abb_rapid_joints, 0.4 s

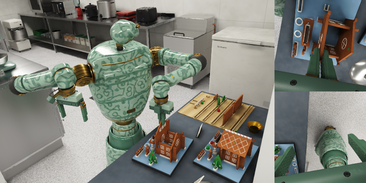R joints 152 80 -117 126 159 -131 144, 361 -361 322, 0 0 -100, -76 -65 0, 110. L joints 107 18 -95 100 128 -104 52, 466 33 197, -1 0 -100, 88 48 -1, 5. Torso joints 258. Base. Camera 1267 -449 871, -81 37 -47, 45 89 -9
T_ROB_R: MoveAbsJ [152.0,79.7,-116.6,126.1,158.5,-131.0,143.9], vmax, fine, tool0;
T_ROB_R: g_MoveTo 110.0;
T_ROB_L: MoveAbsJ [106.5,18.4,-94.7,99.6,127.9,-104.5,52.3], vmax, fine, tool0;
T_ROB_L: g_MoveTo 5.2;
Set_torso [257.7];
Set_base [0.0,0.0,0.0];

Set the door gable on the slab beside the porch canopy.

T_ROB_L: MoveAbsJ [105.8,18.5,-94.9,99.7,127.0,-104.1,52.2], vmax, fine, tool0;
T_ROB_L: g_MoveTo 5.6;
Set_base [0.1,-0.1,0.0];
